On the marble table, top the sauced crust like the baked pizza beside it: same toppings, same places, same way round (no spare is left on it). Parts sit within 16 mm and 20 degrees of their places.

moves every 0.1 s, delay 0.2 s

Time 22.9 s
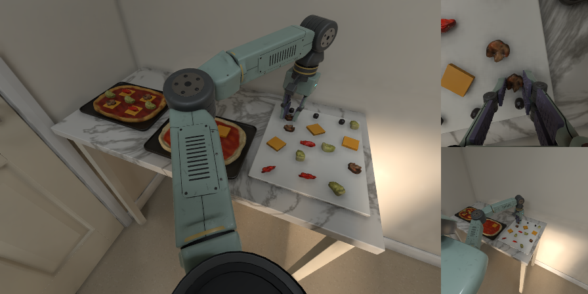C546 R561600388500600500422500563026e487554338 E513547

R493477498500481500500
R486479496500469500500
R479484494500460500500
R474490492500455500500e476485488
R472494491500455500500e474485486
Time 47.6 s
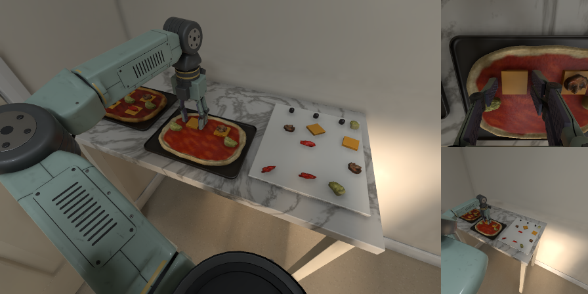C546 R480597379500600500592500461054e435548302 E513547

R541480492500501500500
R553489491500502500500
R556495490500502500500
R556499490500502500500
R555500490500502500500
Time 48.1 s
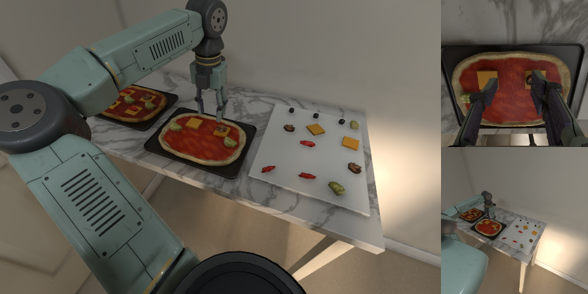C546 R500589376500600500591500459054e443542307 E513547

R555500490500502500500
R556500490500502499500
R556500490499502499500
R555500490499503500500e531507526
R556500490e533513528
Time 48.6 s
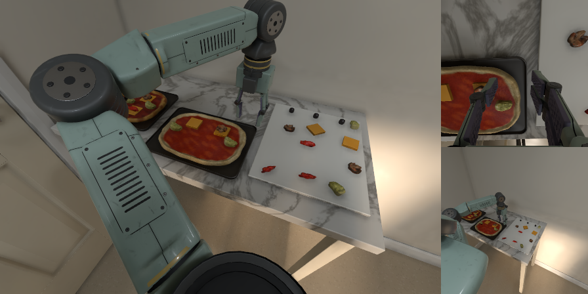C546 R529589370500600500590500456054e456538318 E513547

R555501491500502499500e535508524
R556500490501502499500e539500520
R556500490501502500500
R555500490500502500500
R554500490500502499500
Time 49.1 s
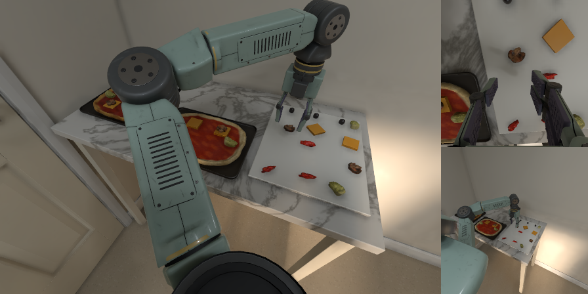C546 R558589365499600500588501452054e476541330 E513547

R555500490500502499500
R556500490500502499500
R556504490500502500500
R552508491501502500500
R541514493501502499500
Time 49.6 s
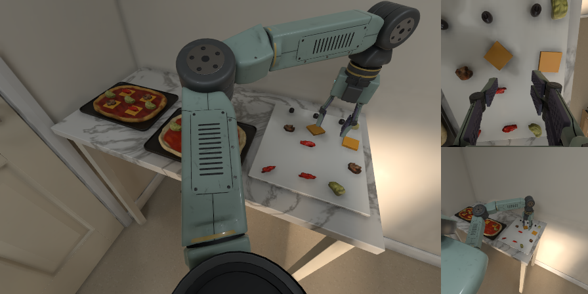C546 R587589359499600499586500449054e502541335 E513547

R528516495
R513512498
R504505500
hold
hold
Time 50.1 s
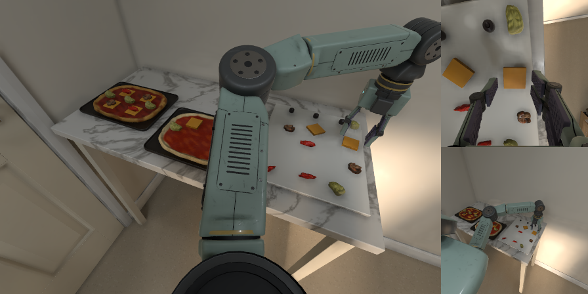C546 R600595357500600500585500448054e513543336 E513547

R500511499500501500500
R500521499
R499518500500501500500
R499506500
hold
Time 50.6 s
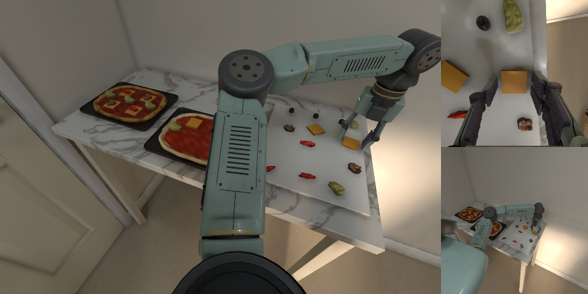C546 R600601357500600500585500447054e512546337 E513547

hold
R501500500500500500485
hold
R500500500
hold
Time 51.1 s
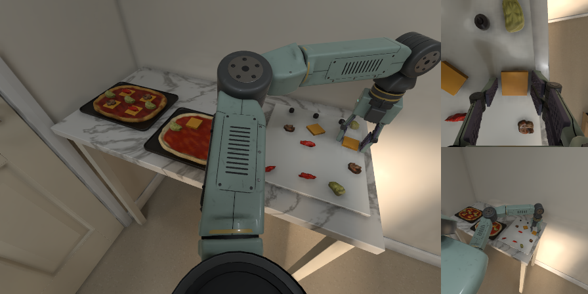C546 R600601357500600500584500446050e512546337 E513547

hold
hold
R500498500
R500487500
R496475500
R481471499500499500500
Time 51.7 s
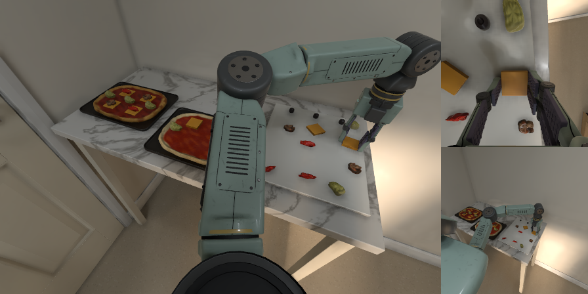C546 R600599357500600500585500447041e512545336 E513547

R463476498
R451485497499498500500
R447492497499498500500
R446498497500497501500
R446500497500497501500
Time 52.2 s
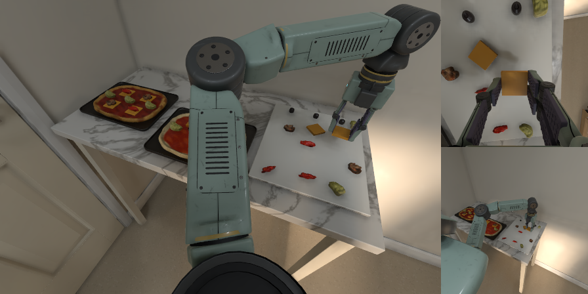C546 R582589356501600500586499449041e494539334 E513547

R446501496
R445501496499498500500e450505484
R445500497499497500500e452506482
R446500497499497501500e455505479
R446500497499497501500e456505476
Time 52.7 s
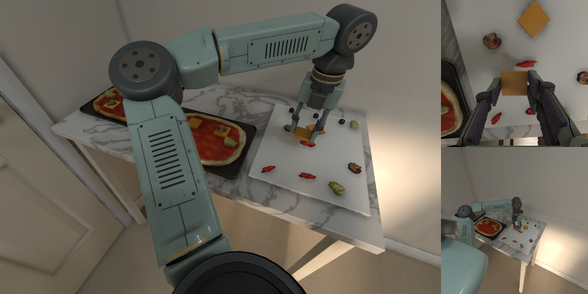C546 R554588354501600501588499453041e468540326 E513547

R447501496
R445500497500498501500
R445500496500497501500
R445500496
R447501497499498500500
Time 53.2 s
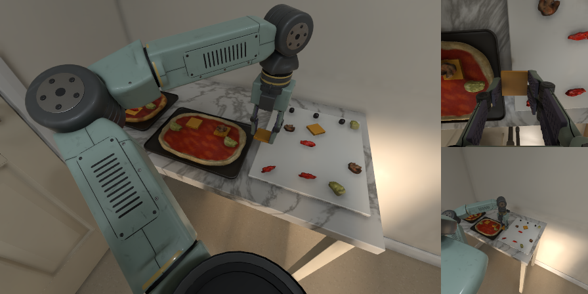C546 R525588353500600501590500457041e446543311 E513547

R446503497499497500500
R449506497
R460510497500498501500
R472513498
R485510500
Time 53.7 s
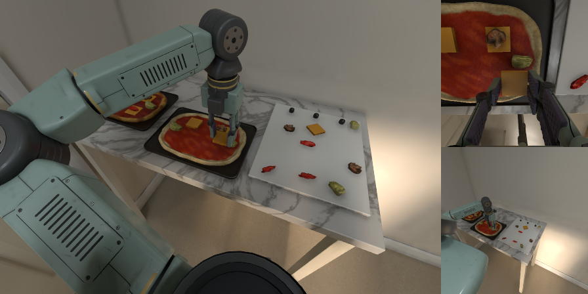C546 R500591351501600500592499460041e431549295 E513547

R495504500
R500500500
hold
R500501500
R500509500
R500516500
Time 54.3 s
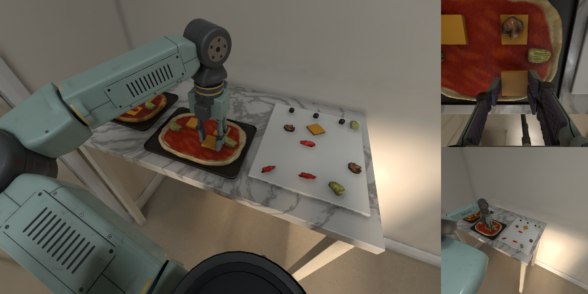C546 R496593351500600500592500461041e429551293 E513547

R500516500
R500511500
R500505500
hold
hold
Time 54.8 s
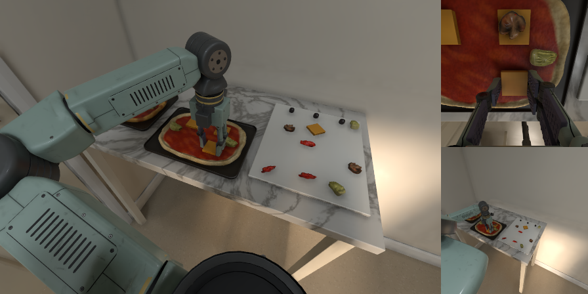C546 R496599351500600500592500461041e428554293 E513547

R500499500500500500509
hold
R500499500
R500496500
R501486500
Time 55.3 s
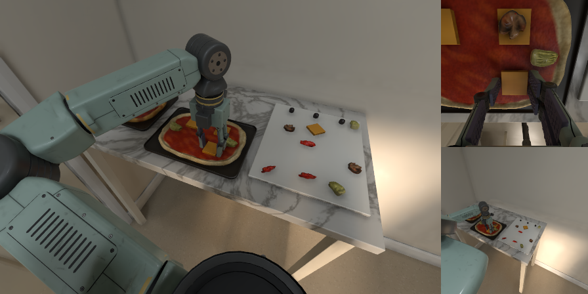C546 R496599351500600500592500461051e428553293 E513547

R505477498500499500500
R520476491500496500500
R537481485500492500500
R547488481500489500500
R551494479500487500500
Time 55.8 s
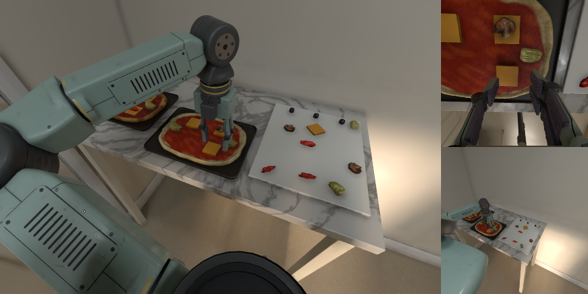C546 R503590348500600500594500466050e432546295 E513547

R550499479500487500500e523484522
R550500479499486499500e525497530
R552501479499486499500e528498532
R551501479500486499500e532501534
R551500479500486500500e536497532
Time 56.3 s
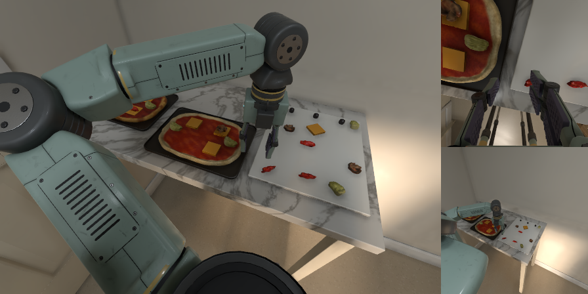C546 R530588336500600500599500490050e445539308 E513547

R551500479500486499500e540501533
R551500479500486499500e544506534
R551501479500486499500e547505531
R550504480500487500500e549504527
R548508479500487500500e550505524
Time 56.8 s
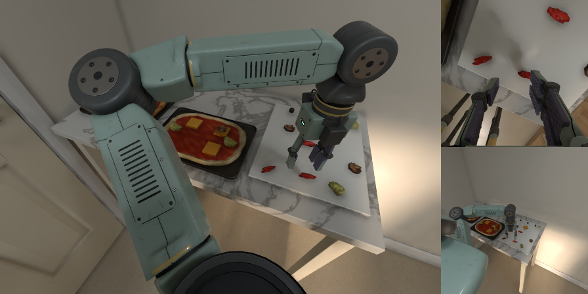C546 R556589325500600500599500515050e467540325 E513547

R538514484500489499500e538505516
R525516490500492499500
R512512495
hold
R500500500
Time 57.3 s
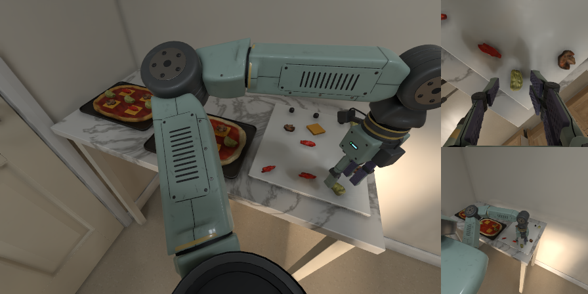C546 R573594318499600500595501531050e485541332 E513547

hold
R500502500500500500485
R500510500500499500500
R500517501500498499500
R500514501
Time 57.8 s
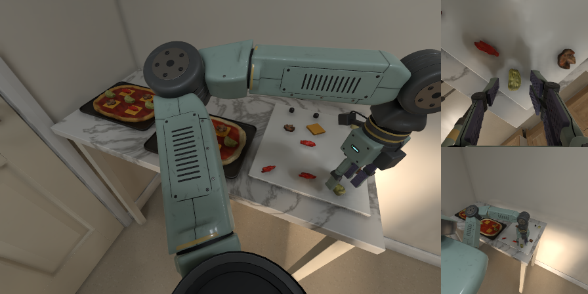C546 R573596318500600500595500531047e485541332 E513547

hold
hold
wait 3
R500500500500500500484
hold
hold
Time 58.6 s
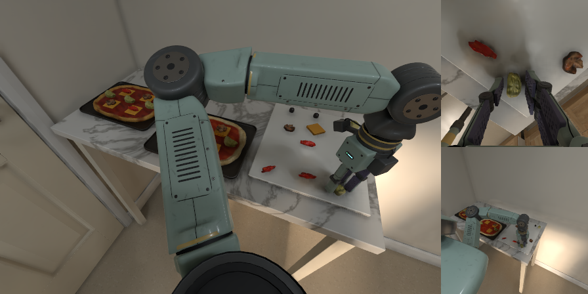C546 R573599318501600500595499532035e484542333 E513547

hold
hold
hold
R499494500500500501497
R498481501
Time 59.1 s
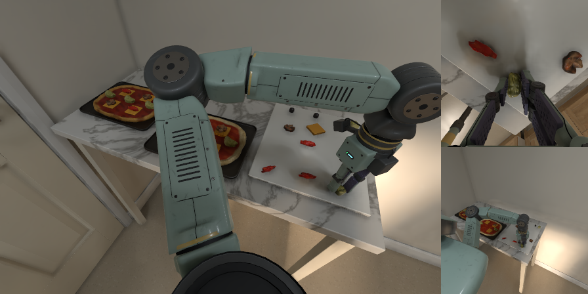C546 R573599318501600500595499532021e484542333 E513547

R489473506500506500500
R473475514500517500500
R459483522500527500500e463521496
R453492526499535500500e458527494
R452498526500538500500e456518486
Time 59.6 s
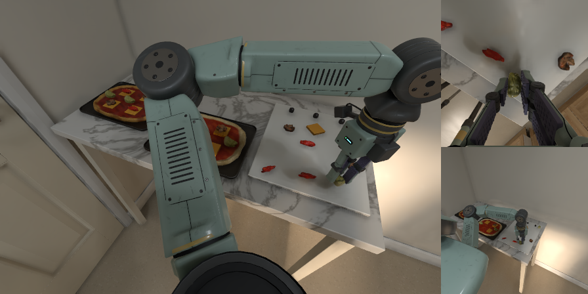C546 R566589322500600500599500517021e475544331 E513547

R451500527500540501500e455504477
R450500526500541501500e456496471
R451501527500541501500e461501473
R451500527501541500500e465503473
R453500526500540500500e469499472
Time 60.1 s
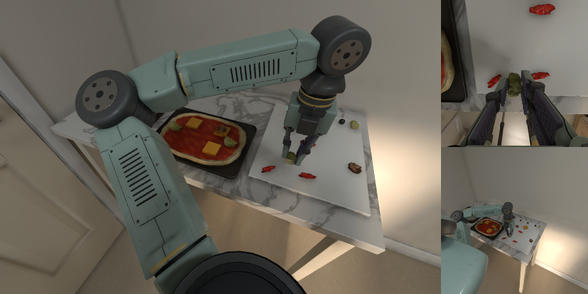C546 R541588336500600499587499450021e452549319 E513547

R451500526500541501500e472499472
R452500526501540501500e477499474
R451500527501541500500e479496473
R453500526500540500500e483496477
R452501526500540500500e486499481
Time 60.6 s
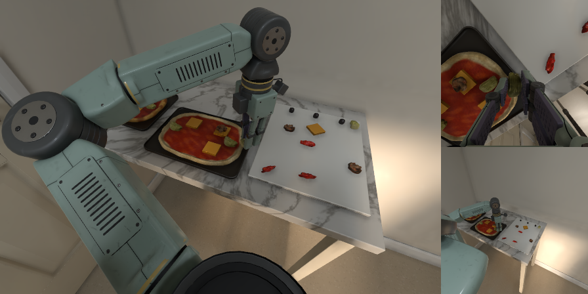C546 R516588350500600500533500406021e438548305 E513547

R452504526500538501500e488500483
R458506523501533501500e491500486
R467509518501527500500e493506492
R480509512501518500500
R491505505
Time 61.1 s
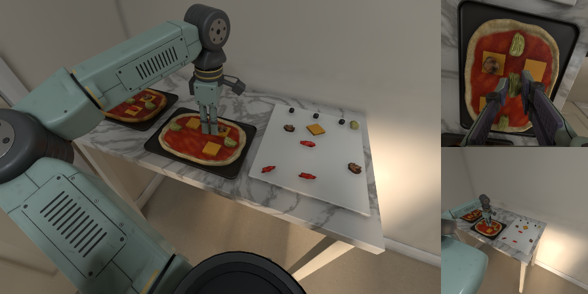C546 R492590363500600500469500405021e432550298 E513547

R498501501500502501500
hold
R501500500
hold
hold
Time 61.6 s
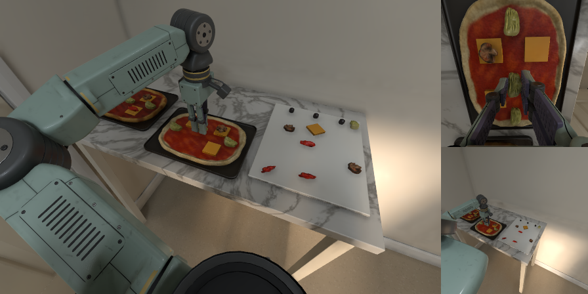C546 R488592365500600500458500409021e431551297 E513547

R501499500
hold
hold
hold
R500509500
R500517500
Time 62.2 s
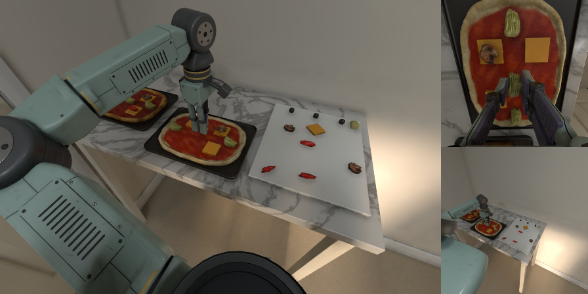C546 R488592365500600500458500409021e432551298 E513547

R500518500
R500511500
R500505500
R500502500
hold
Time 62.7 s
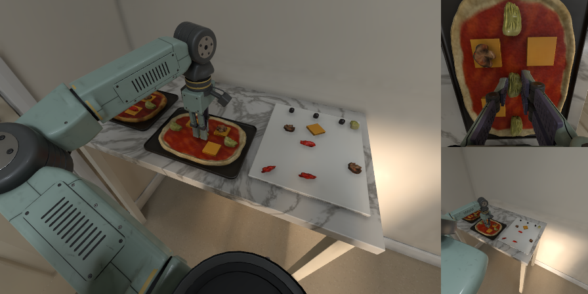C546 R488598365500600500458500409021e431554298 E513547

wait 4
R499500500
hold
hold
hold
R500500500501500500512
hold
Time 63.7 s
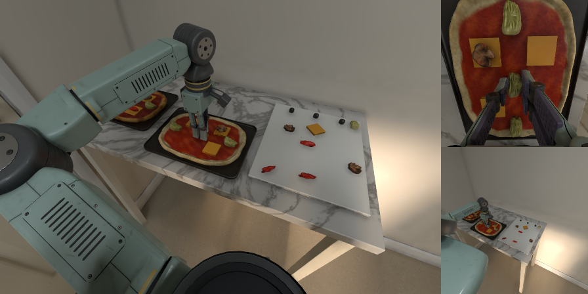C546 R488598365500600500458500409021e430554297 E513547

R500499500
R500496500
R501487500
R505478500
R521477498
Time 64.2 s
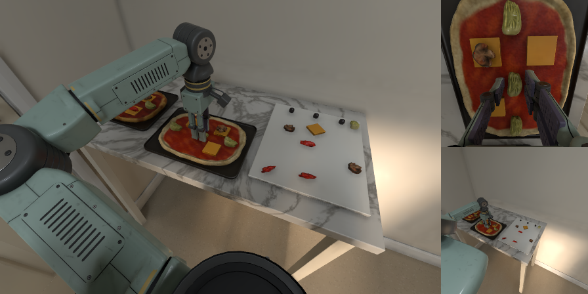C546 R488597365500600500458500409033e431553297 E513547

R538483496500499500500
R549491495
R552496495500499500500
R551499494499498500500
R552500494
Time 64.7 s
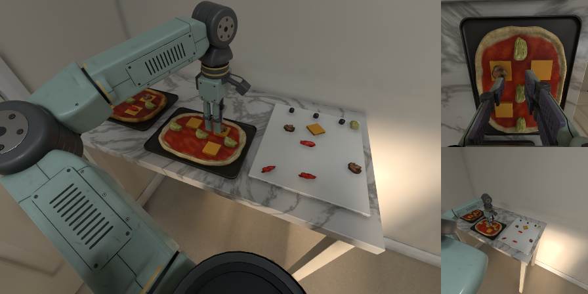C546 R504589363500600501459501409033e439546306 E513547

R552500495500499500500
R551500495500499500500
R551500495500498499500
R552500495
R552500494501498499500
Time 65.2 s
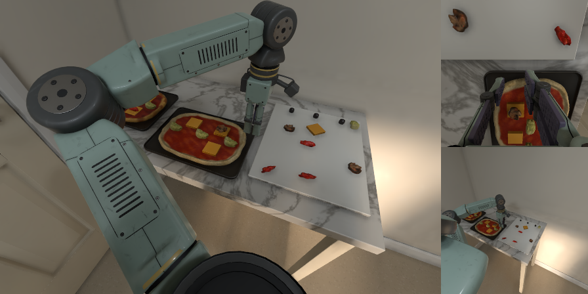C546 R531589360499600500462499408033e455542319 E513547

R552501494
R551504495500499500500
R549509496500499500500e539510522
R539514496e530518520
R525517497500499499500
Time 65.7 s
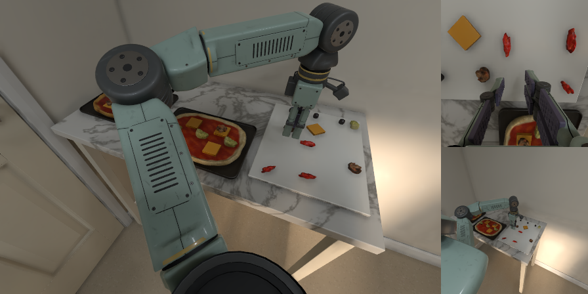C546 R558590357499600500464500407033e476541330 E513547

R512511498
R504504500
hold
hold
R500512500500500500494
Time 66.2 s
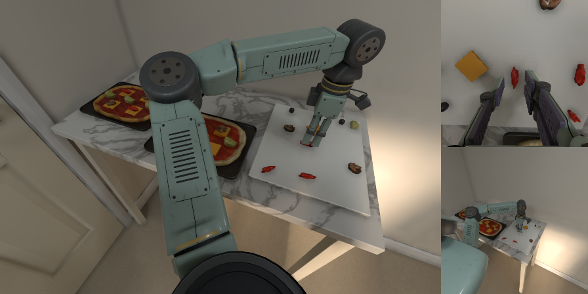C546 R567595356500600500465500406033e481545333 E513547

R500522499
R499518499
R499506500
hold
hold
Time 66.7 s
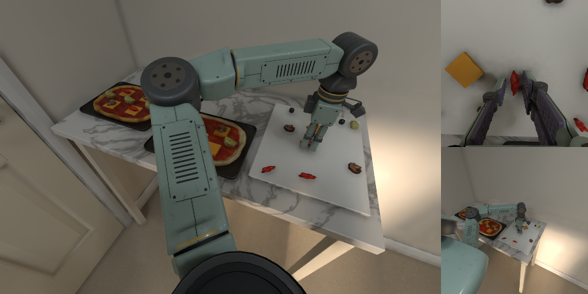C546 R567601356500600500465500406027e480547334 E513547

hold
hold
R500500500500500500484
hold
hold
hold
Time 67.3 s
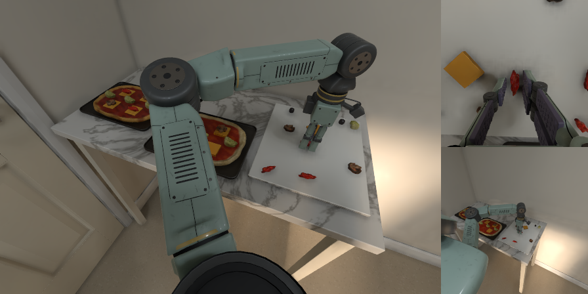C546 R567601356500600500465500406021e480548334 E513547

hold
hold
R500493500500500500497
R499480500
R489472499
R471473498
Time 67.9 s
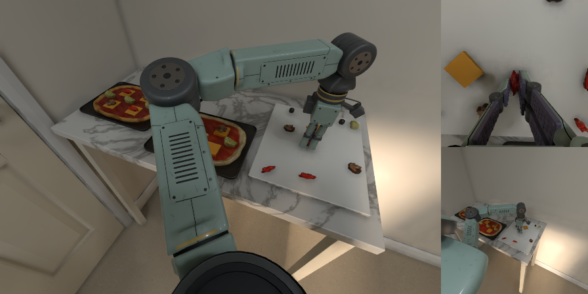C546 R567599356500600500465500406013e480546333 E513547

R456480496500501500500
R448489496
R446496496
R445500496500501500500
R445500496
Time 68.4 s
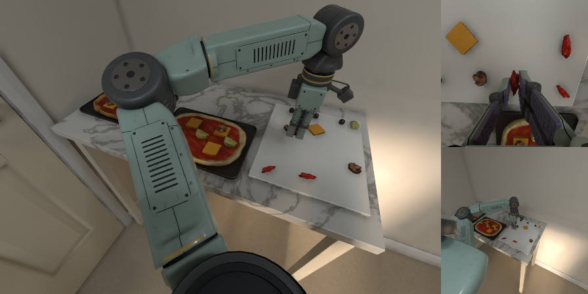C546 R549589355500600500465501406013e462544324 E513547

R446500496
R446501496499501501500
R444501496
R445502496e467502462
R446505496500501501500e470496458
